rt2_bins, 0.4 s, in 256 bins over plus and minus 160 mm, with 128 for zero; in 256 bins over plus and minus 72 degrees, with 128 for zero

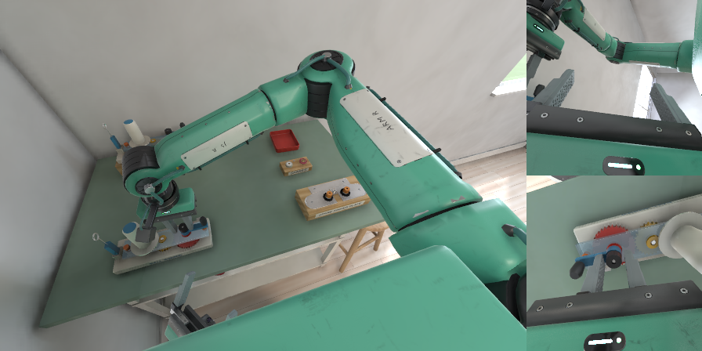R 423 106 77, 0 -1 -100, 6 100 -1, 29. L 239 56 97, 48 -52 70, -80 -59 11, 110. Base. Head -17 48. Camera 128 -22 547, 64 -20 -74, -29 -96 0

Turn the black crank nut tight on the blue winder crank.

0 128 128 128 128 128 216 189 128 128 128 128 128 128 0 128 128 128 128 128
